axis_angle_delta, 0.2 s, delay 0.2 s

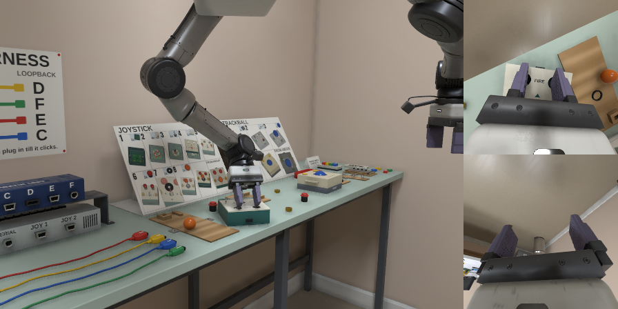R 537 87 247, 0 0 -100, 0 100 0, 94. L 56 221 67, 12 -61 -78, -98 -20 1, 42. Base. Camera -45 -825 362, 5 99 -15, 100 -5 1

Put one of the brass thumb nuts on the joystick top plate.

right position: 0.0 0.0 0.0
left position: 4.5 3.8 2.1; rotation: 0.81 0.09 -0.57 15.5; gripper: 3.6
base: 0.0 0.0 0.0
